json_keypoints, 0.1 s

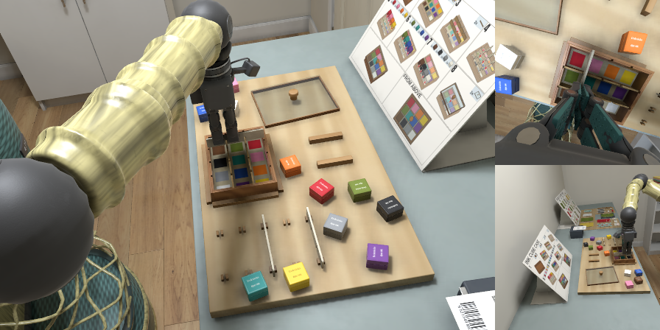R 608 -178 87, 0 0 -100, -14 -99 0, 2. Camera 499 -866 691, 15 69 -71, 95 -30 -10
{"arm": {"points": [608.2, -178.3, 206.7, 609.6, -167.1, 86.7, 606.4, -189.3, 86.7]}}

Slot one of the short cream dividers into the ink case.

{"arm": {"points": [608.4, -178.7, 204.4, 609.7, -168.7, 84.4, 606.6, -188.5, 84.4]}}
